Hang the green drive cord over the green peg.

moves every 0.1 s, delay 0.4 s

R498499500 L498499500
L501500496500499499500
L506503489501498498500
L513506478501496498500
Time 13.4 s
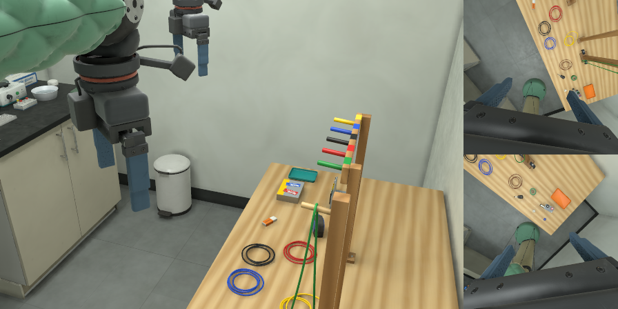C527 R467572368500600500554500416110e414519252 L476576509500600500554500416110e357540551

R498498500 L520510467502493497500
L526512460502491495500e533500475
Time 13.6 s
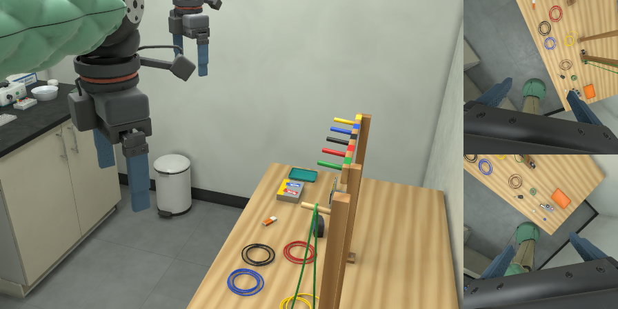C527 R467572368500600500554500416110e414520252 L476576509500600500554500416110e357540551

L528513456503491494500e534499472
L528513455503491494500e536500469
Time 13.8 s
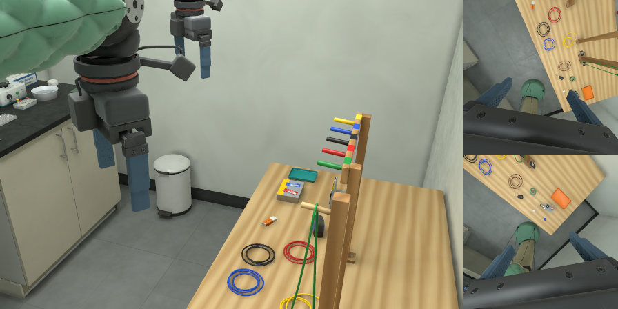C527 R466572369500600500554500416110e414520252 L478577507501600501556500417110e358540550

L528514455503491494500e538502467
L528514456502491494500e538503465
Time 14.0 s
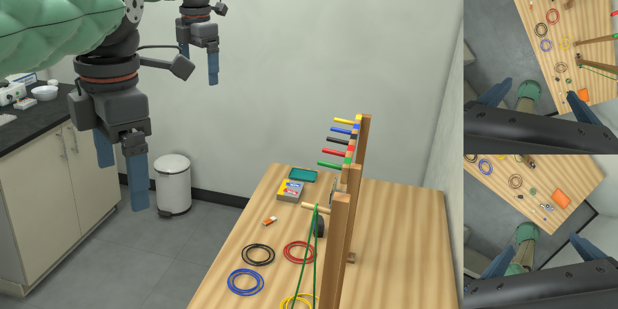C527 R467572368500600500554500416110e414520252 L483579499503600502560500420110e362540547

L528514456502491494500
L529513456503491494500
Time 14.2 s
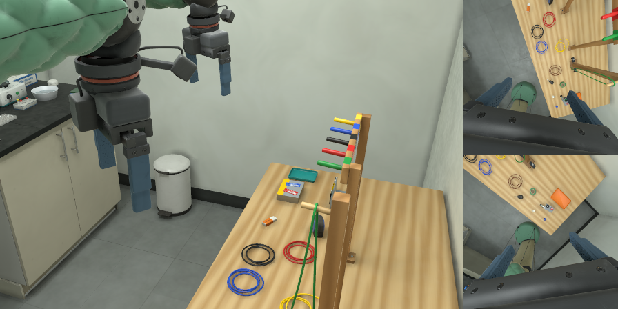C527 R467572368500600500554500416110e414520252 L489582490507600505565499424110e368539541

L529513454503491494460
L528513456503491495460
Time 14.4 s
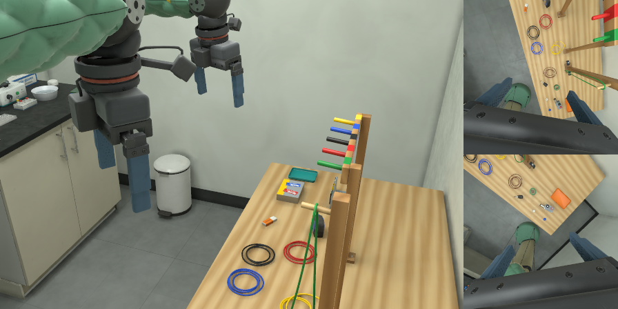C527 R467572368500600500554500416110e414519252 L496586480510599508570498429110e374538535

L529514455502490494460e536508452
L529513456502491494460e534508449
